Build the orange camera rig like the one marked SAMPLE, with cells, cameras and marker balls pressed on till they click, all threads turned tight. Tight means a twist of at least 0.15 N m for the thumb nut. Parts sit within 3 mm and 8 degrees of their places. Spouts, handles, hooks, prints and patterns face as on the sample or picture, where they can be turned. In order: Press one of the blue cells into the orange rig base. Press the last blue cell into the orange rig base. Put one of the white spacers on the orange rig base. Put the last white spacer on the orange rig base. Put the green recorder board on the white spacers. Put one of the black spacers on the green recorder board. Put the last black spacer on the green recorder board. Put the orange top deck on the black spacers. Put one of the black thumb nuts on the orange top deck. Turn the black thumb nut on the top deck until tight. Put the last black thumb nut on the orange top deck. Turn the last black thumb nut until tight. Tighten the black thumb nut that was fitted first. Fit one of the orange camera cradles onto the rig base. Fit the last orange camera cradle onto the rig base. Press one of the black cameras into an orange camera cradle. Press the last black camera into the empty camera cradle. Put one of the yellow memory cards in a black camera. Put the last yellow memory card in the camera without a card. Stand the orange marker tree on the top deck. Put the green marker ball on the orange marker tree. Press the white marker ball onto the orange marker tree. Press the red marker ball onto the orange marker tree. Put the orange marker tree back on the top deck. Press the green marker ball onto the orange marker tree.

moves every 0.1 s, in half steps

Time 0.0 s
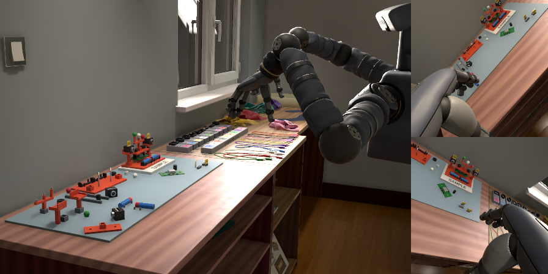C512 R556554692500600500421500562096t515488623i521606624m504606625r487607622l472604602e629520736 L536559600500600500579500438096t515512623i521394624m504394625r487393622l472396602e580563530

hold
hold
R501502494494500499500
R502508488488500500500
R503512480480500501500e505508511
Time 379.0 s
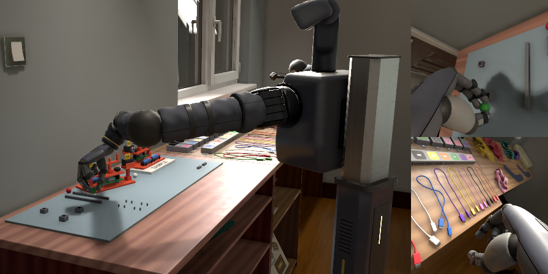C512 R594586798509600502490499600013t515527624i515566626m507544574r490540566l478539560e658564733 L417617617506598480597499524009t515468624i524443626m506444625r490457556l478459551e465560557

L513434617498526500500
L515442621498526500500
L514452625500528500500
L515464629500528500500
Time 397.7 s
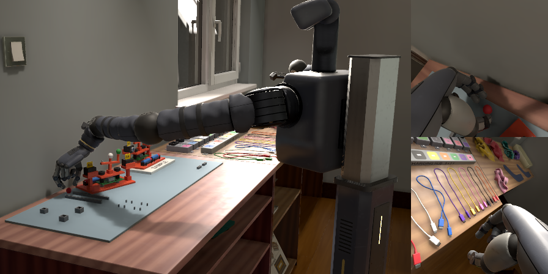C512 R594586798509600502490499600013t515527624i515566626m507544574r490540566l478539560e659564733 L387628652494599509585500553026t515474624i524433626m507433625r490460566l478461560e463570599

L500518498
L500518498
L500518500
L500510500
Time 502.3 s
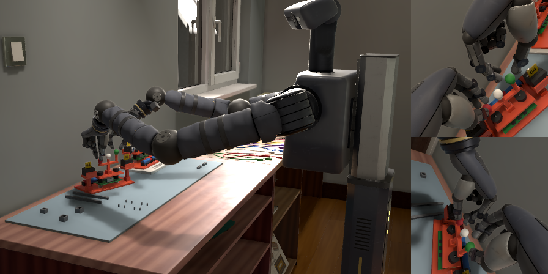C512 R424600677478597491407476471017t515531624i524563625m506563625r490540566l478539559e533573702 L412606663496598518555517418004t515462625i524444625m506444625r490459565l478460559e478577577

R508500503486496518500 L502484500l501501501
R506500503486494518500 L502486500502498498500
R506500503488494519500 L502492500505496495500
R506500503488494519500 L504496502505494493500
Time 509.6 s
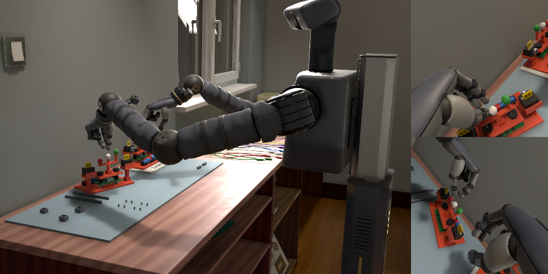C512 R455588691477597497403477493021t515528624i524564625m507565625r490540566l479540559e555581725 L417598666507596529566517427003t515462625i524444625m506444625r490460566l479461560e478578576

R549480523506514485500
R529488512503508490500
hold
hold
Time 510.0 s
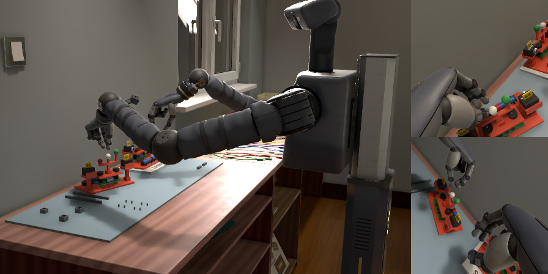C512 R461586693482598500402482497021t515528624i524564625m507565625r490540566l479540559e557578728 L417598666507596529566517427003t515462625i524444625m506444625r490460566l479461560e478578576

hold
R500500500
L502498498t500504500i500496500m500496500
L505490491498500500500t500512500i500488500m500488500
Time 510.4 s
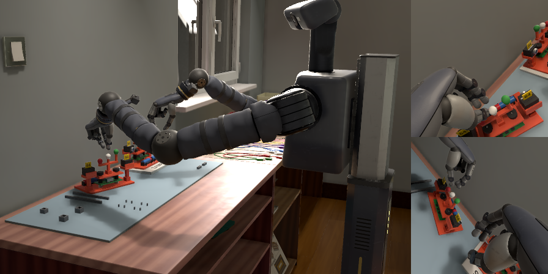C512 R461586693482598500402482497021t515528624i524564625m507565625r490540566l479540559e557578728 L417598666507596528566517427007t515464625i524442625m506442625r490460566l479461560e478578576

L511480481496500501500t500520500i500480500m500480500
L518464468494500503500t500525499i500476500m500475500
L528450453490498503500t500527499i500473500m500474500
L534438442488498502500t500525500i499477500m500476500
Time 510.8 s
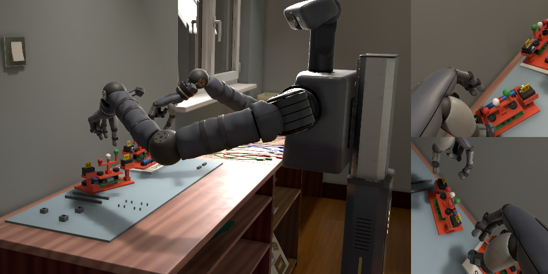C512 R461586693482598500402482497021t515528624i524564625m507565625r490540566l479540559e557578728 L421591660505597524566515427057t515489624i524417626m506416625r490460566l479461560e477576569

L536434438486498502500t500517500i500484500e491468448
L534440444488500500500
L528452457490500501500
L515474476
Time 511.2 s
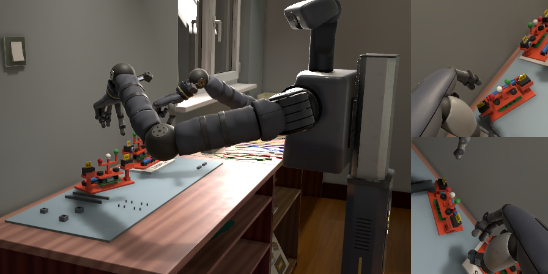C512 R461586693482598500402482497021t515528624i524564625m507565625r490540566l479540559e557578728 L428578647503599515567509426090t515505625i524401626m506401625r490460566l479461560e476571560

L505490493
hold
hold
Rt500495500i500505500m500505500
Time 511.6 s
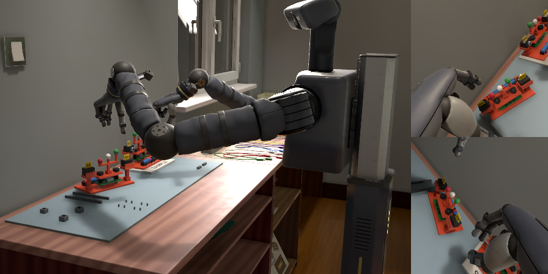C512 R461586693482598500402482497021t515528624i524565625m507565625r490540566l479540559e557578728 L428577647503599515567509426090t515506624i524401626m506401625r490460566l479461560e476570559

Rt500487500i500514500m500514500
Rt500479500i500521500m500521500
Rt500475500i500525500m500525500
Rt500477500i499519501m500522500
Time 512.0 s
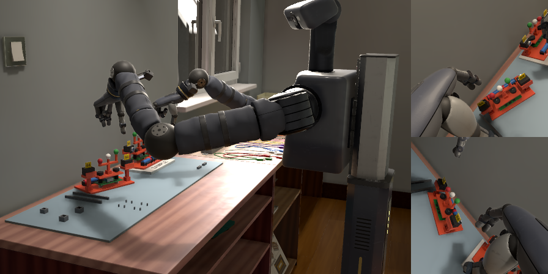C512 R461586693482598500402482497069t515505625i524589625m507589625r490540566l479540559e557578728 L428577647503599515567509426090t515506624i524401626m506401625r490460566l479461560e476570560

Ri500513500
Ri500507500
hold
hold
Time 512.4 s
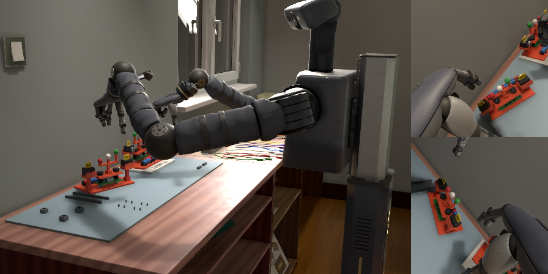C512 R461586693482598500402482497090t515494624i524600625m507599625r490540566l479540559e557578728 L428577647503599515567509426090t515506624i524401626m506401625r490460566l479461560e476570560

hold
hold
hold
hold
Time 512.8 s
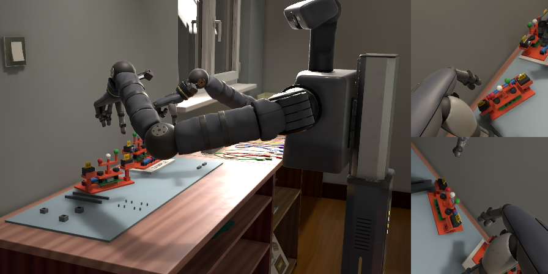C512 R461586693482598500402482497090t515494624i524600625m507599625r490540566l479540559e557578728 L428577647503599515567509426090t515506624i524401626m506401625r490460566l479461560e476570560

hold
hold
hold
hold
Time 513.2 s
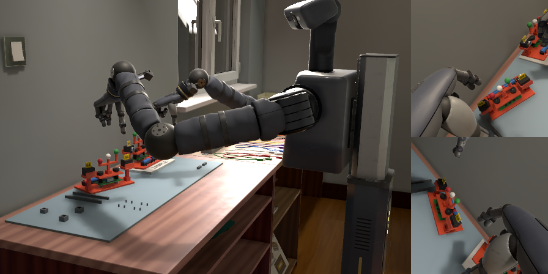C512 R461586693482598500402482497090t515494624i524600625m507599625r490540566l479540559e557578728 L428577647503599515567509426090t515506624i524401626m506401625r490460566l479461560e476570560

done
